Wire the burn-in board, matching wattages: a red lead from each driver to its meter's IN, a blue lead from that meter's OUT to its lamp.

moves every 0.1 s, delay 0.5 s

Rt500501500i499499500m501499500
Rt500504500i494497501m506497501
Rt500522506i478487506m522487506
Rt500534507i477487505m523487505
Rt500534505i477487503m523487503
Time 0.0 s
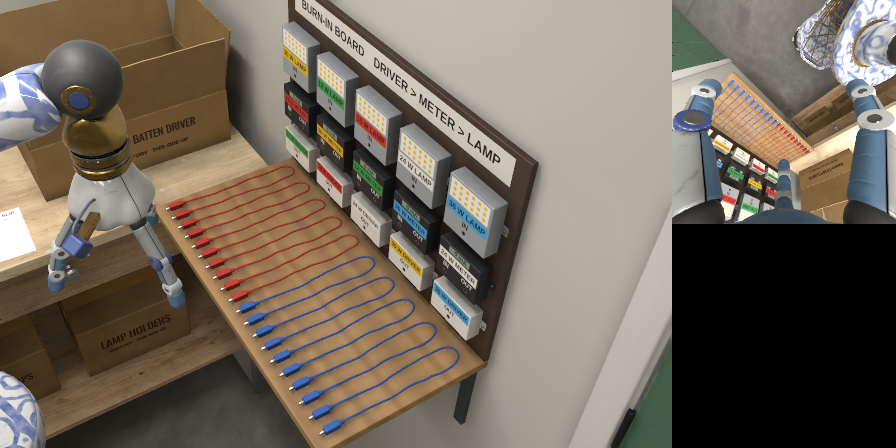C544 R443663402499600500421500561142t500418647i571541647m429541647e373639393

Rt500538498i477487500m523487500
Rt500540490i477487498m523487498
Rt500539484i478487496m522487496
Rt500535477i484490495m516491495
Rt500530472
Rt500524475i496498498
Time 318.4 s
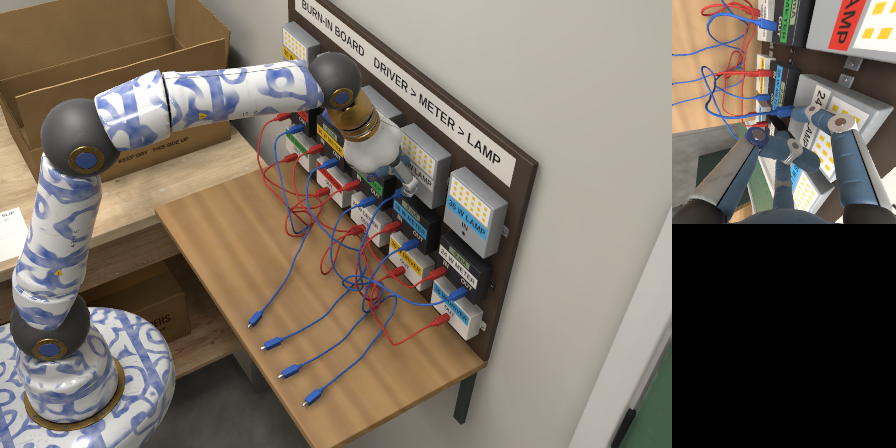C544 R526692478540588525591458504031t500528602i517509646m480510646e425641435

R502501501528552515500
R505504501528552515500
R506506502528552515500
R507510503527549515500
R507513503525545513500
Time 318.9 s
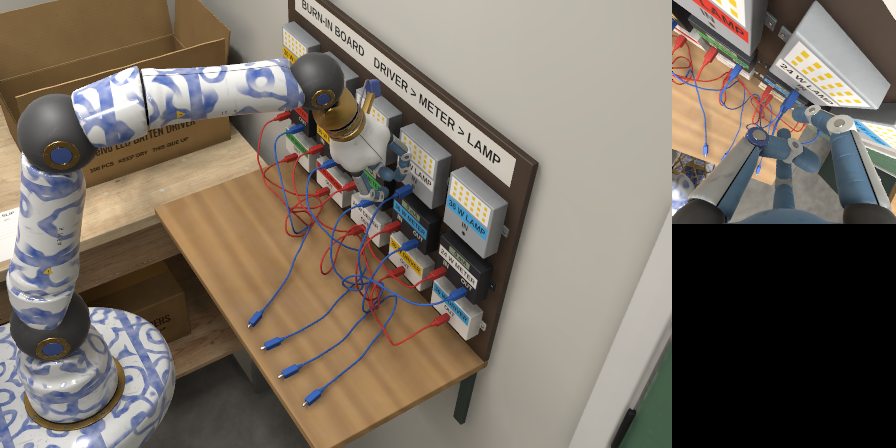C544 R523690476542587527554500416029t500528602i516510647m483509646e419640434

R506514502520537511500
R505513502515527508500
R504509502509515504500
hold
R500500500500501500500
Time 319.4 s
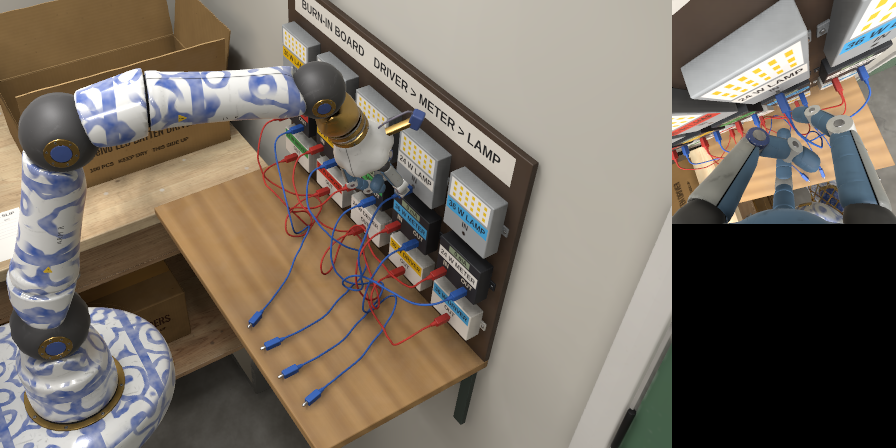C544 R525692477544585529463547420028t500528602i516510647m483509646e420640435

hold
hold
Ri494496500m506497500
Ri486492493m513493493
Ri486492492m514492492
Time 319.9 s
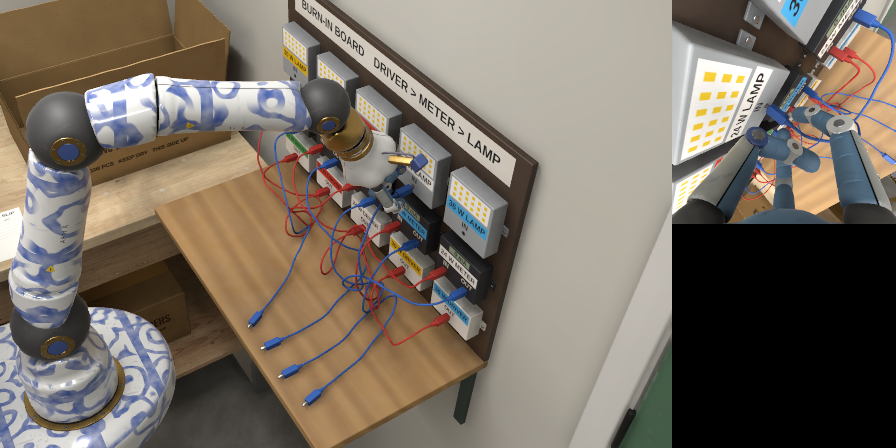C544 R528698478546584530430555455028t500528602i516510647m483509646e421640437

Ri487492492m513492492
Ri487493491m513494491
Ri486494491m514495491
Rt500500498
Rt500499497i486496492m513497492
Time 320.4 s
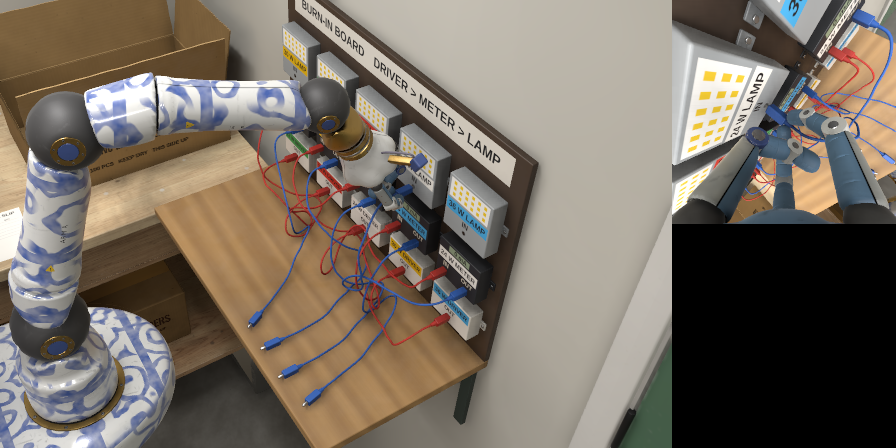C544 R528698478546584529429554455018t500528602i510506645m490505644e421640437

hold
hold
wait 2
R503500502
R505500504
R507499505
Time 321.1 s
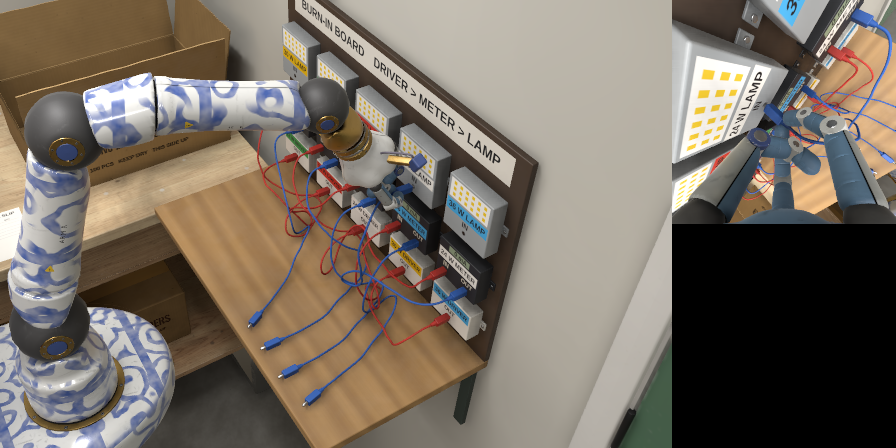C544 R527698478546584529429554455015t500527599i509502643m491502642e421640437

R508499506
R509500507
R510501508t500500499
R507501505
R503500503
Rt500500501m511493494
R503501503
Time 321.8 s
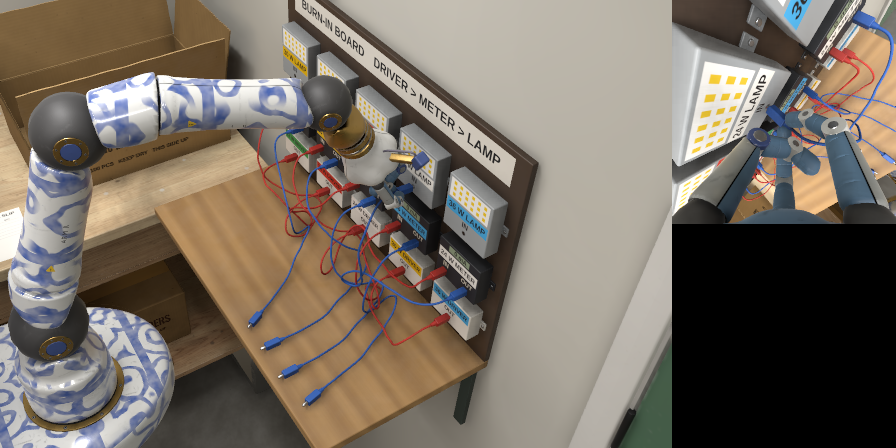C544 R528697478546584529429554454017t500527600i508506643m491506643e422641437

Rt500501502
hold
Rt500501502i502501499m496502499
Ri506504499m494504499
Rt500499498i507503499m494503499
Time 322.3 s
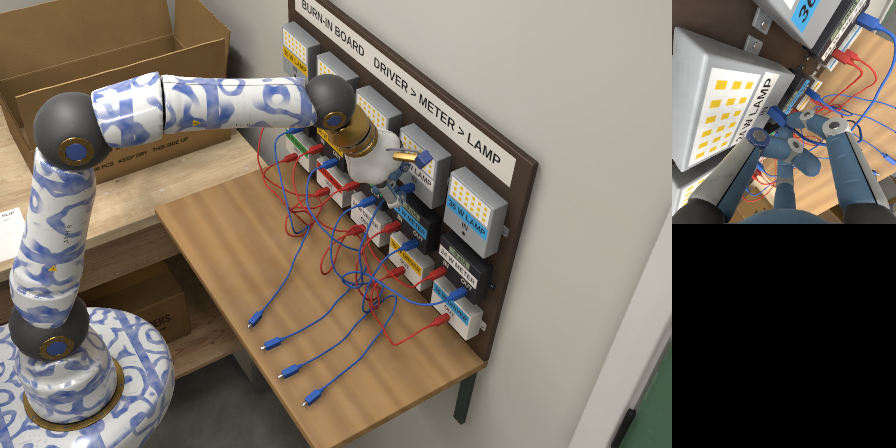C544 R529697479546584529429554454018t500527600i508508644m490508643e423641438

Ri508502499m493502499
Ri508501499m494502500
Ri504501502m498501502
Ri499499502m502498502
Rt500500501i496497502m504497502
Rt500501502i497498502m503497502
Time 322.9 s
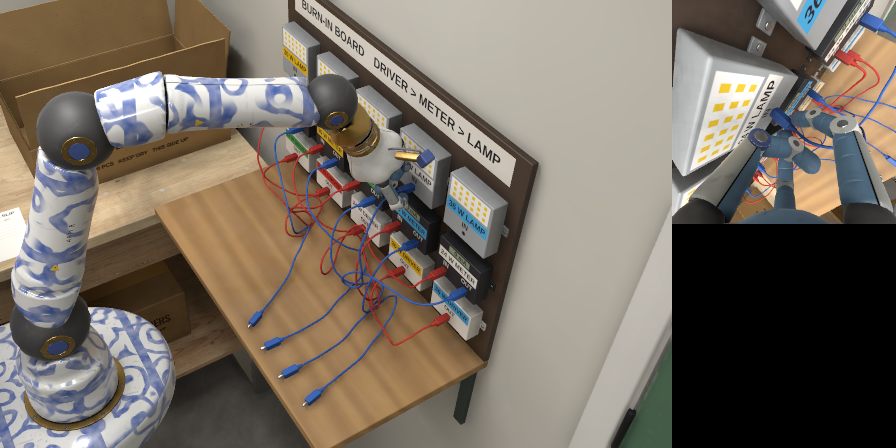C544 R530698480546584529429554454027t500528600i514511643m485511642e424641438

Ri499499502m501499502
Rt500501502m499500502
hold
Rm500500501
R499498499
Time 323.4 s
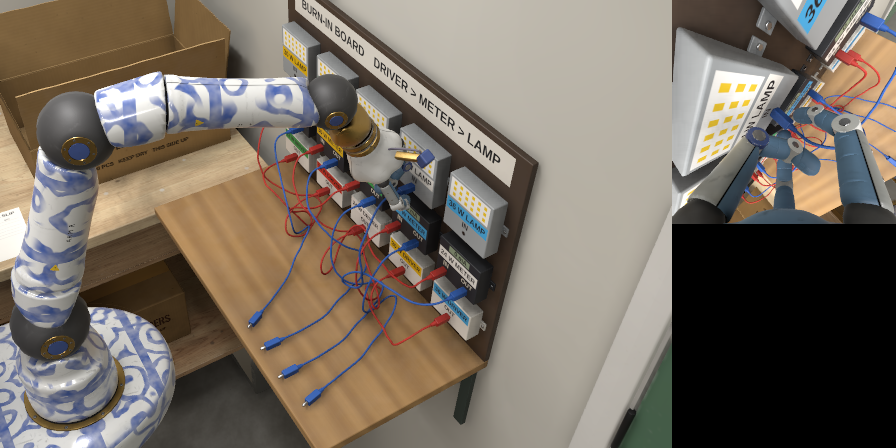C544 R530698480546584529430554455028t500527600i517510644m484510644e424641438

R496492497
R492486493500500501500
R484487484498499503500
R478494473496499506500
R475511462493499510500
R475527456491499513500
R477538455488499516500
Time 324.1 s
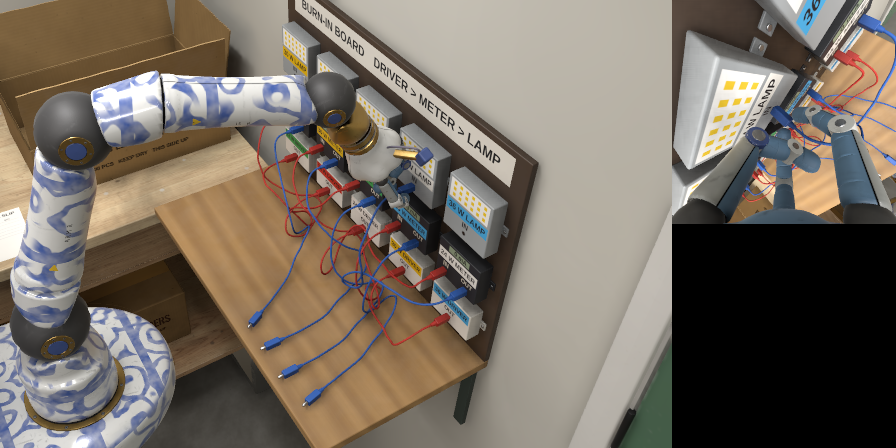C544 R529696479546584529430554455029t500529602i516510646m483510647e423641438

R478542456487499518500
R479545457486499519500
R480546458486499520500
R480547460486499520500
R480549461486498519500e528510503
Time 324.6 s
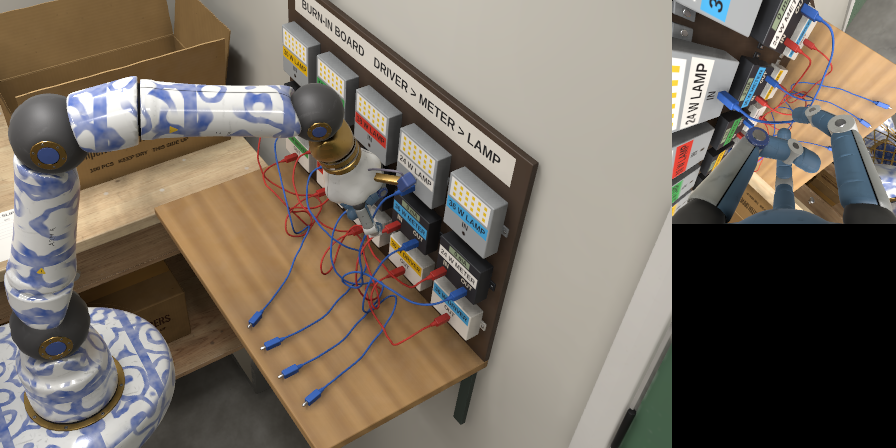C544 R518700462533592521424539448029t500529602i516510646m484510647e417639434

R480550462487498519500
R480549464487499519500
R483544472487499518500
R485538479488499517500
R489529486491499514500
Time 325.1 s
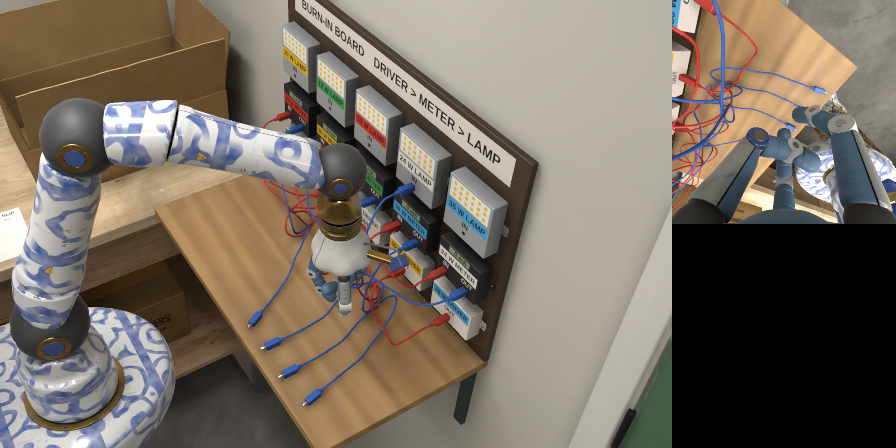C544 R507721442504600500418503442029t500529602i516510646m484510647e425641435

R492520491493499510500
R496510496496499505500
hold
hold
hold
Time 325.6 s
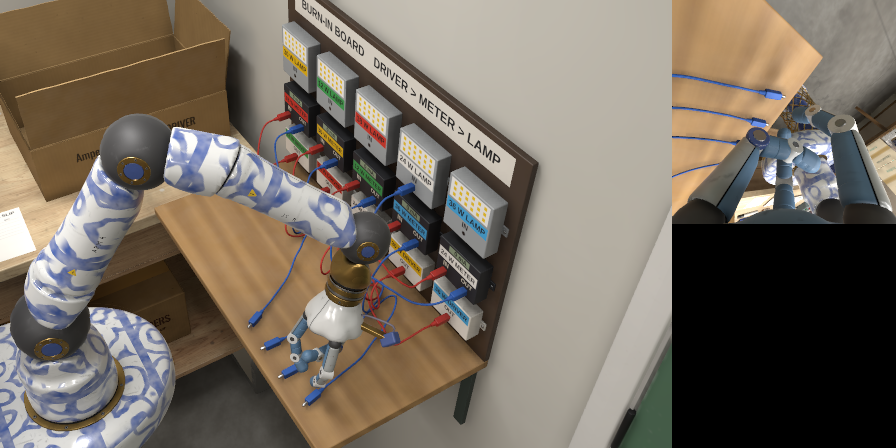C544 R496746424470593477426462444029t500529602i516510646m484510647e441649438

R505510506500493500500
R510520512500488500500
R510523512500488500500
R506518508500493500500
R503512504500496500500
R502509502
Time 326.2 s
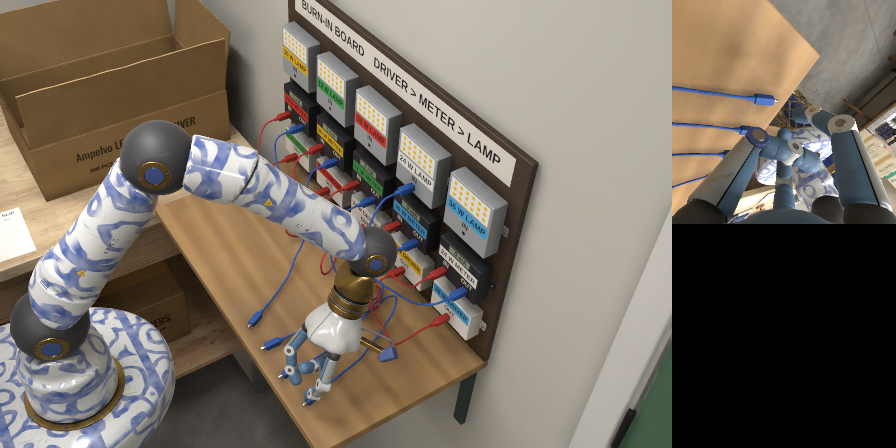C544 R495750423464589472430455445029t500529602i516510646m484510647e447653440

hold
hold
R499500500
hold
R500500500i494496500m506496500
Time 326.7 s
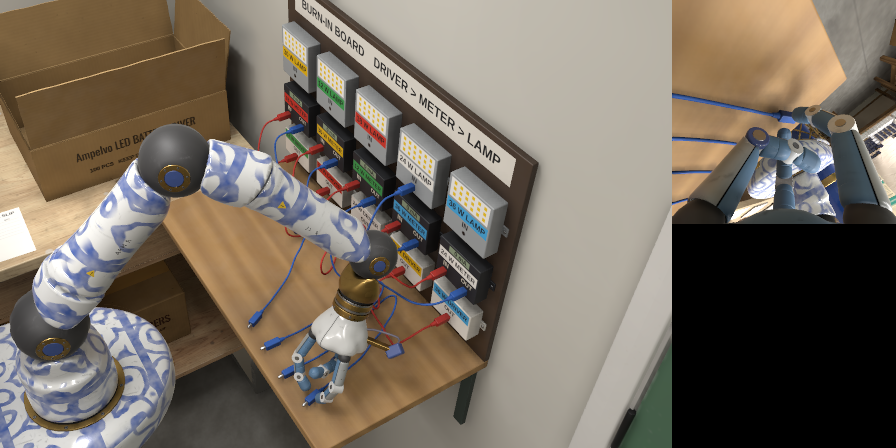C544 R498759427468589467439454435029t500529602i516510646m484510647e451657444

Ri488492494m513492493
Ri487492493m513492493
Ri487493492m513493492
Ri485496492m515496492
Ri485499492m515498492
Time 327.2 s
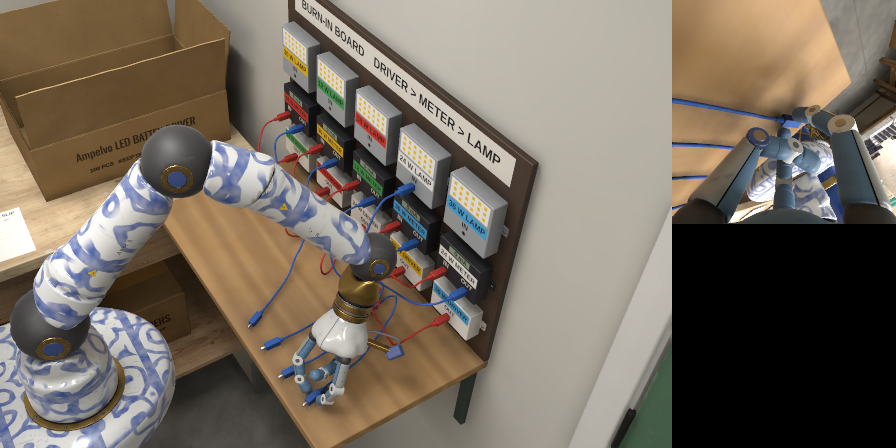C544 R498760427469589467439454435029t500529602i516510646m484510647e452657444

Rt500499498
hold
Rt500499498
hold
hold
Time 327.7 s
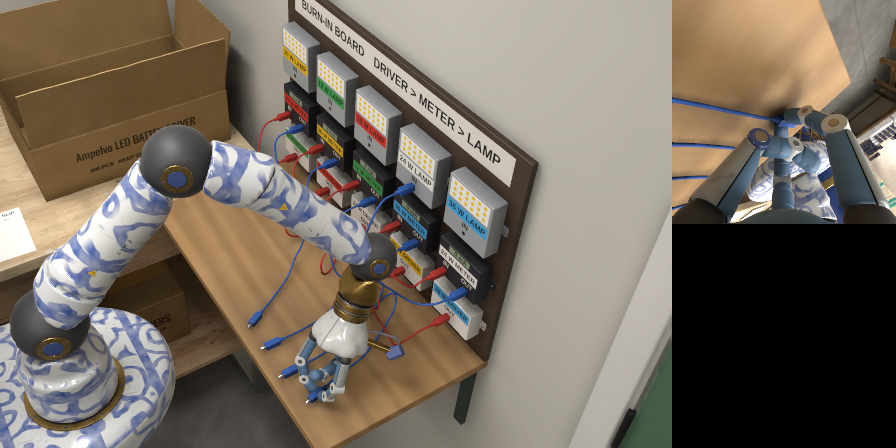C544 R498760427469589467439454435019t500529602i511502644m489502644e452657444

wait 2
R500493500501499500500
R500485500502496500500
R501472500506488500500
R502462501511480500500
R504455501516469500500
R506453502518461500500
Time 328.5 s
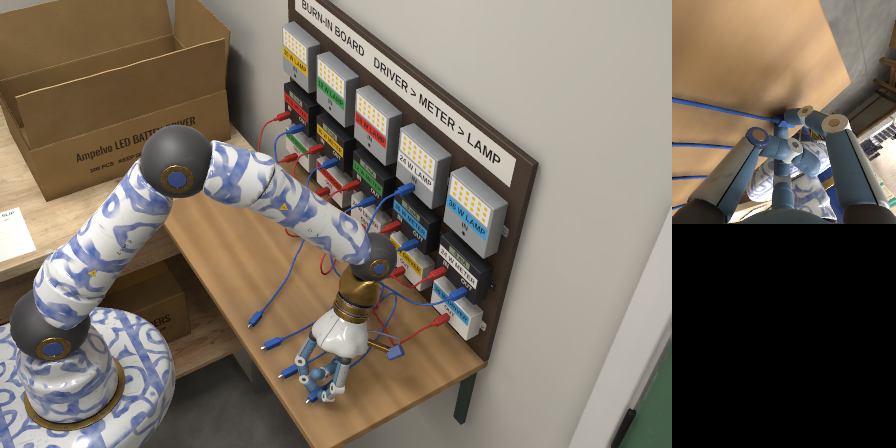C544 R498760427469589467439454435018t500527600i511503643m489502644e452657444

R509454503517456499500
R512454505516454497500
R514456506514454495500
R516457507513453494500
R520458509510453492500
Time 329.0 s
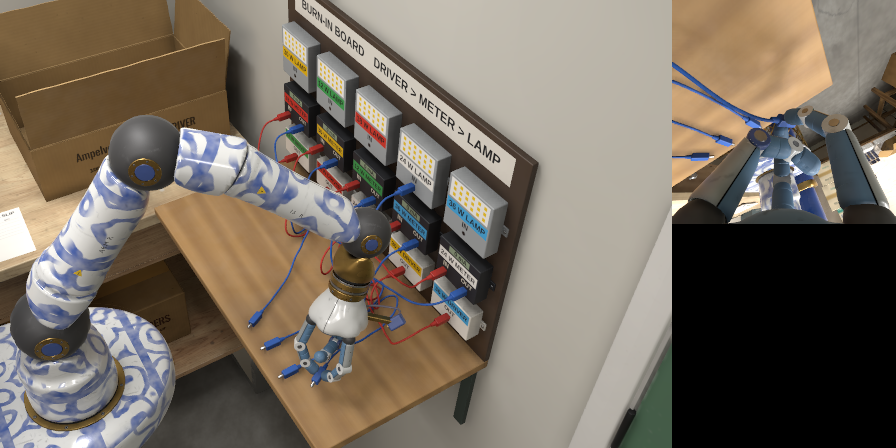C544 R500745428477594473461466415018t500527600i511503643m489502644e442649439

R523460510508453490500
R525463511506453488500
R527465513504453487500
R529469514501453485500
R532473516499454483500
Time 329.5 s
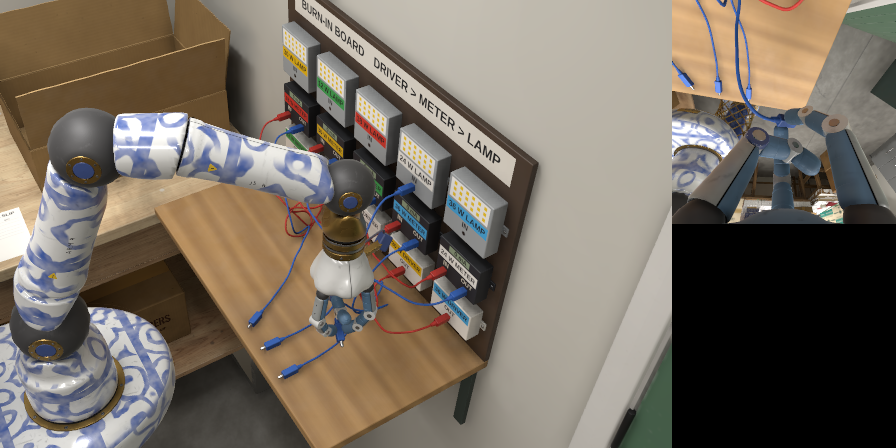C544 R507722431499600490537491408018t500527600i511503643m489502644e428642431

R535478517498455481500
R537484518496457480500
R535493518495462480500
R531500517495468482500e511505492
R521505512496476486500
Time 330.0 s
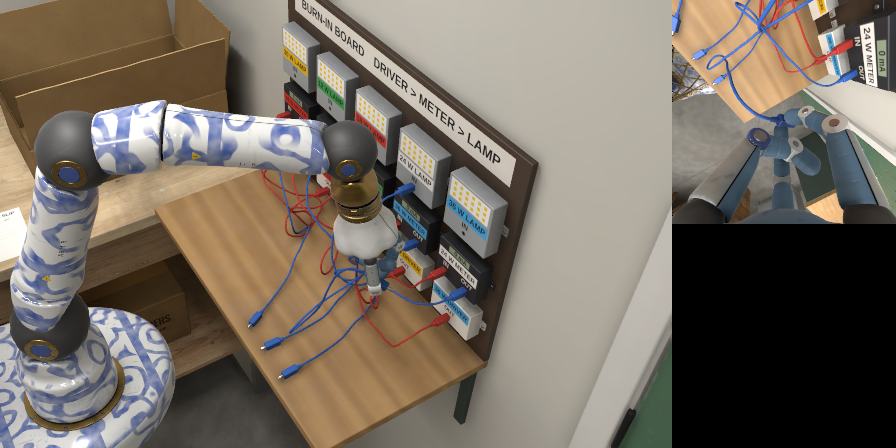C544 R521703438521597508592483465018t500527600i511503643m489502644e426641428

R513506506497485490500
R505504504498493494500
hold
hold
R500500499
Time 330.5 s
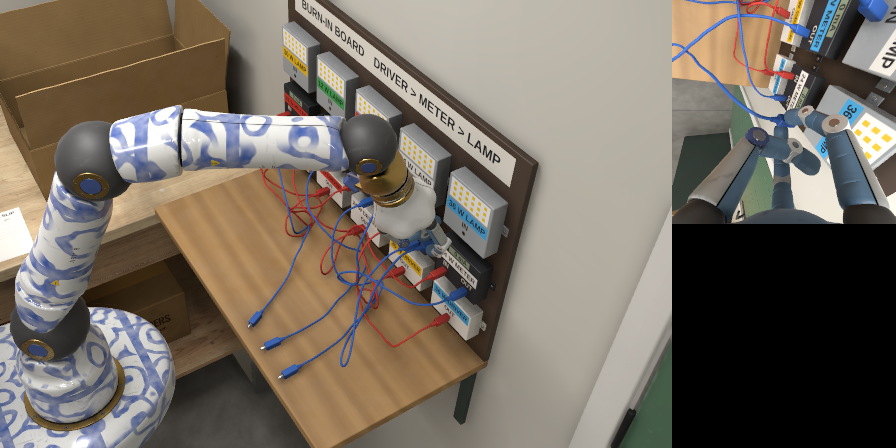C544 R539696448540588525582454534018t500527600i511503643m489502644e433644426

hold
hold
R506500503500498501500
R511500506500496501500
R513501507500496501500
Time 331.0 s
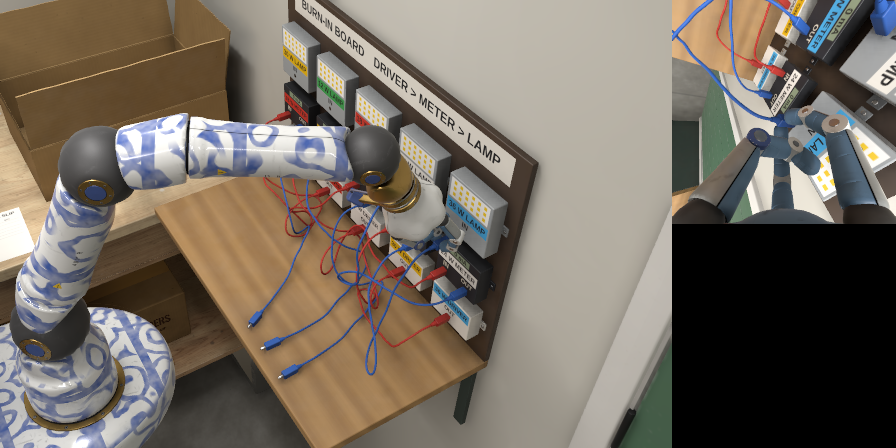C544 R542698450544585528572448546018t500527600i511503643m489502644e433644425

R509500506499498500500
R506500506493500496500
R506501507490500493500
R506501505498500498500
R506501502509500505500
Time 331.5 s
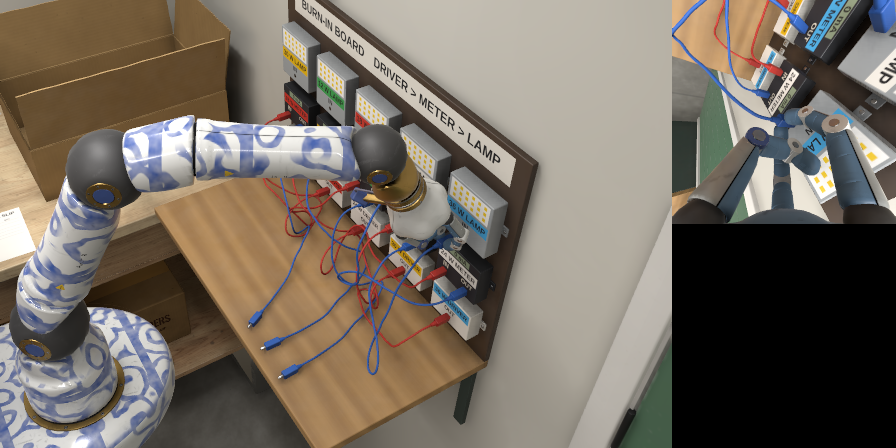C544 R544698450543585529571448547018t500527600i511503643m489502644e437646425

R507502500515500509500
R506501500514500508500
R503501502504500502500
R501502503493500496500
R500501504492500495500
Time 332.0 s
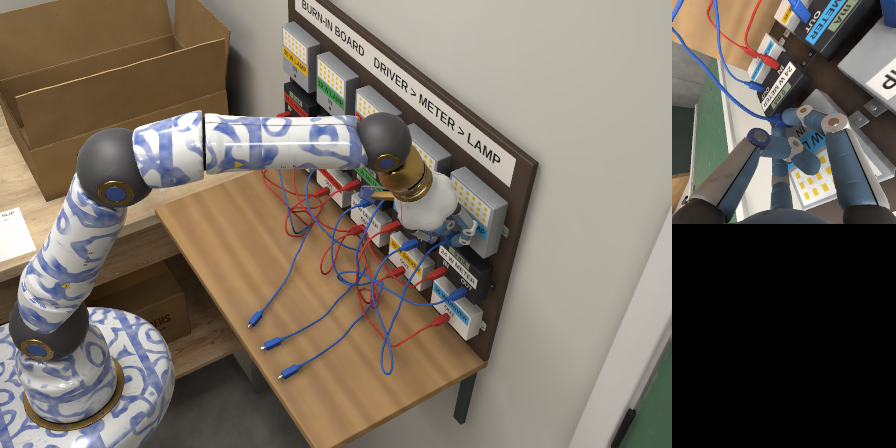C544 R547698453547586522567449554017t500527600i511500642m489499642e439647427

hold
hold
hold
Rt500500499i494503498m506502498
Ri506503499m494504499
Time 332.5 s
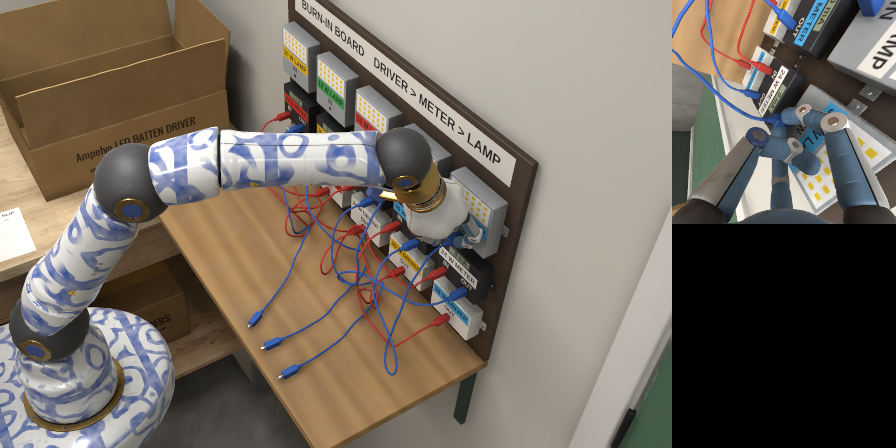C544 R548698453540586533572449547017t500527600i511499641m489499642e443649424

hold
Ri506504499m494504499
Rt500500501i508507502m492507502
Rt500501502i503506504m497506504
Ri497503503m502504503
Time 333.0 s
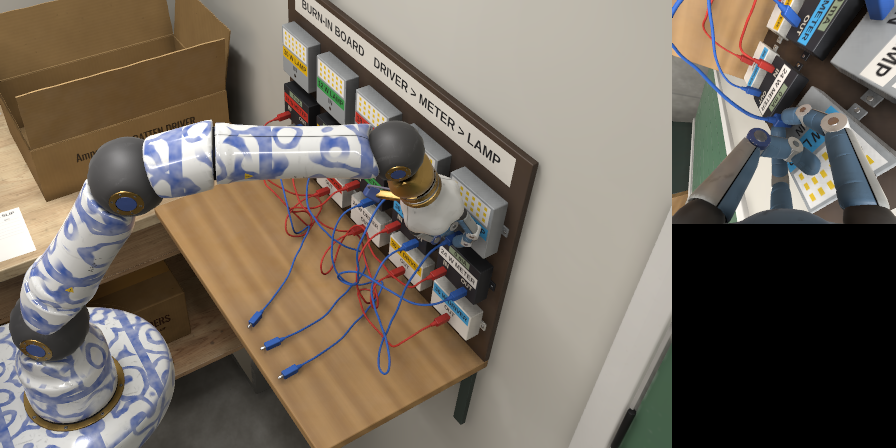C544 R548698453542586530570449549018t500527599i511499641m489498642e441648425

Rt500501502i495501502m504502502
Rt500500502i497501502m508502501
Ri500501503m509502501
Ri501501502m509502501
Rm503503502
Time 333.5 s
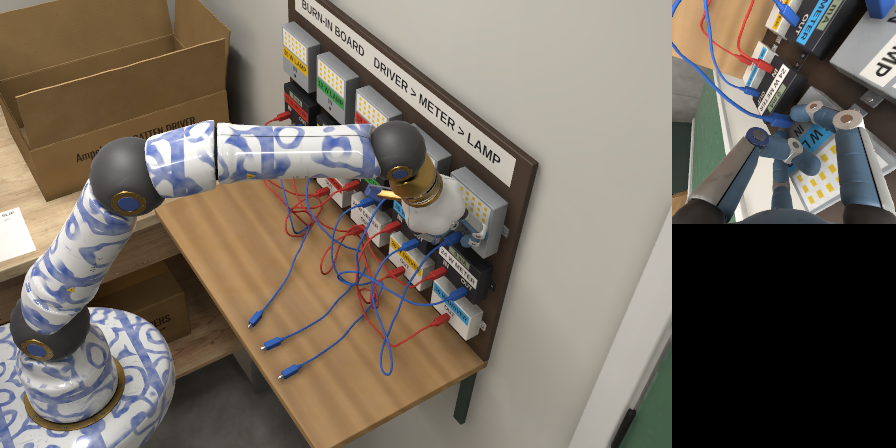C544 R549698454542586530570449549031t500528600i520507642m480506643e442648425

Rm497503502
Rm491503501
R497497499499504503500m492501499
R494492497499510507500m491500499
R491487496505520510500m496500499
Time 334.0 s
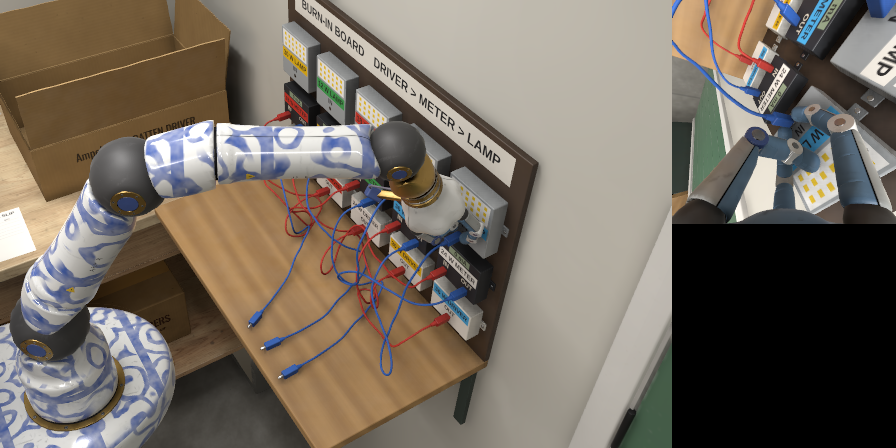C544 R549698453542586530570448549026t500528602i517509646m488509646e442648425

R490485495513531510500m501500500
R489487495519542511500i499501500m504500501
R488490494523549513500
R489494495525552514500
R491496495526554514500m501500500
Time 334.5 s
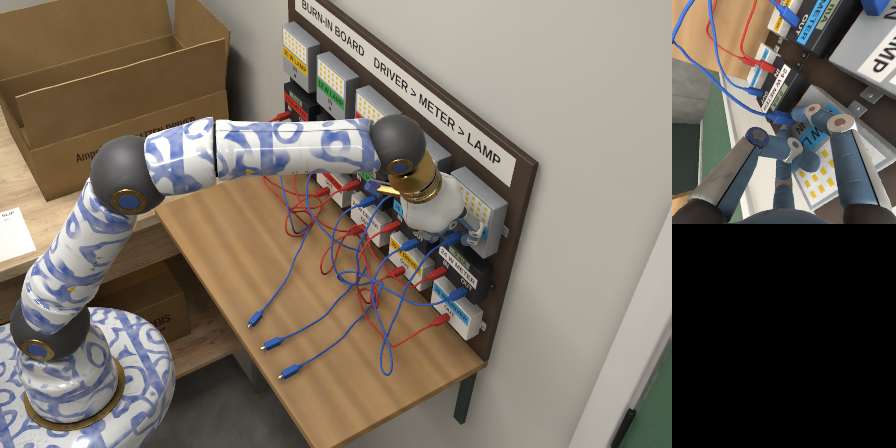C544 R548697453541587528574451546030t500528602i517509646m482510646e442648426

R494497498527554514500
R498499499527553515500
R501500500527552515500
R503501501528553515500
R504503502528553515500
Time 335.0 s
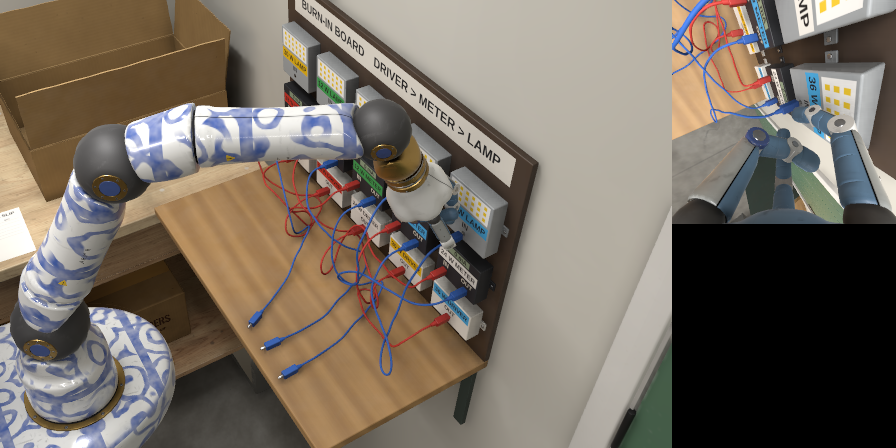C544 R542691450540588526589470465029t500528603i516510646m483509647e436645428

R505505502528552515500
R506509502527549515500
R507513502526546514500
R507515503521538511500
R506514503515528508500
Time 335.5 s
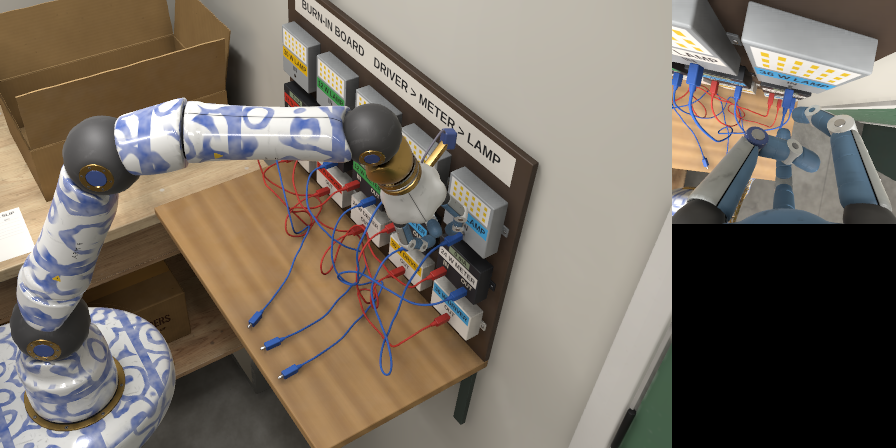C544 R541690449542586528530515406029t500528602i516510646m483509647e433644430

R503510502509516505500
R502504501
hold
hold
Ri495497500m505497500
